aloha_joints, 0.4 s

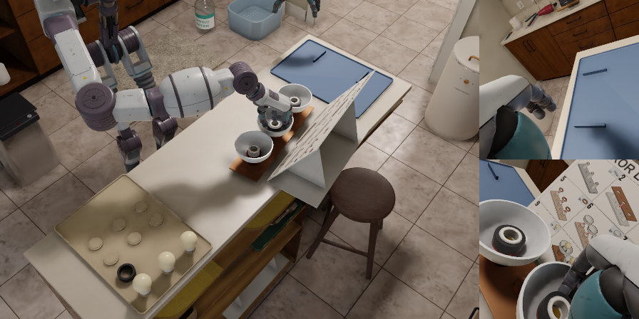R joints 96 14 -82 87 61 -60 26, 735 221 90, -2 0 -100, 64 77 -1, 26, tips 20 26 153, 22 91 154, 9 53 83. L joints 119 119 -95 137 55 -77 66, 382 612 195, 0 0 -100, -71 -71 0, 119, tips 22 22 148, 30 -138 149, 6 -138 150. Torso joints 491. Camera 1557 -551 1267, -50 38 -78, 60 80 0
[2.073, 2.083, -1.654, 2.392, 0.966, -1.344, 1.148, 1.00, 0.022, 0.022, 0.148, 0.030, -0.138, 0.149, 0.006, -0.138, 0.150, 1.673, 0.240, -1.427, 1.526, 1.057, -1.041, 0.445, 0.22, 0.020, 0.026, 0.153, 0.022, 0.091, 0.154, 0.009, 0.053, 0.083, 0.491]

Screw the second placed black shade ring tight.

[2.073, 2.083, -1.655, 2.391, 0.965, -1.344, 1.149, 1.00, 0.021, 0.022, 0.147, 0.030, -0.138, 0.149, 0.006, -0.138, 0.150, 1.646, 0.141, -1.427, 1.570, 0.669, -1.457, 1.264, 0.10, 0.022, 0.035, 0.152, 0.023, 0.081, 0.153, 0.009, 0.055, 0.079, 0.491]
